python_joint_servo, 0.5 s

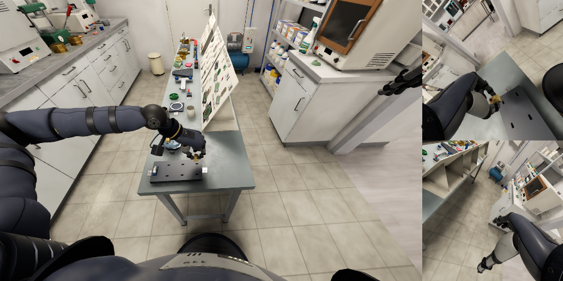R joints 8 104 28 117 -80 83 -147, 417 -375 348, 0 0 -100, 100 0 0, 96, tips 15 -12 123, 21 106 124, 4 106 125, -13 107 122, -28 104 102. L joints 88 53 -99 120 94 -46 -17, 423 98 68, 0 0 -100, -18 98 0, 5, tips 15 -32 124, 16 -60 125, 7 -43 67, -10 -40 60, -21 -40 54. Torso joints 700. Base. Head 6 50. Camera 127 8 527, 64 7 -77, 10 -99 0
right.servo_j([0.132, 1.817, 0.489, 2.046, -1.397, 1.440, -2.559])
right.gripper.move(0.096)
right.move_thumb(0.015, -0.012, 0.123)
right.move_index(0.021, 0.106, 0.124)
right.move_middle(0.004, 0.106, 0.125)
right.move_ring(-0.013, 0.107, 0.122)
right.move_little(-0.028, 0.104, 0.102)
left.servo_j([1.535, 0.933, -1.723, 2.101, 1.632, -0.799, -0.292])
left.gripper.move(0.005)
left.move_thumb(0.015, -0.032, 0.124)
left.move_index(0.016, -0.060, 0.125)
left.move_middle(0.007, -0.043, 0.067)
left.move_ring(-0.010, -0.040, 0.060)
left.move_little(-0.021, -0.040, 0.054)
torso.move(0.700)
base.move(0.000, 0.000, 0.000)
head.move(0.105, 0.872)

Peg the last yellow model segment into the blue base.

right.servo_j([0.130, 1.822, 0.491, 2.040, -1.392, 1.439, -2.562])
left.servo_j([1.660, 1.067, -1.740, 2.224, 1.202, -0.913, 0.596])
left.gripper.move(0.000)
left.move_thumb(0.016, -0.041, 0.121)
left.move_index(0.017, -0.051, 0.122)
left.move_middle(0.007, -0.045, 0.063)
left.move_ring(-0.010, -0.042, 0.056)
left.move_little(-0.021, -0.041, 0.052)
torso.move(0.698)
head.move(0.102, 0.869)
